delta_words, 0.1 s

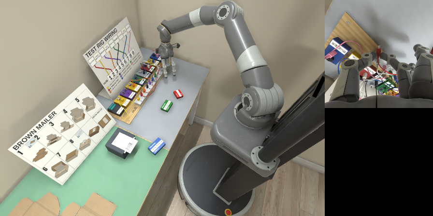R 22 909 1014, 0 100 0, 32 0 -95, 7, tips 0 -18 176, 30 100 174, 0 12 178, -30 105 172. Base. Camera 1777, 0 82 58, 100 0 0

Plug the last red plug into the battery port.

R down 8 near 1 tipaway 0 close 7t500505498i500500500m500493498r500506496 B500500500
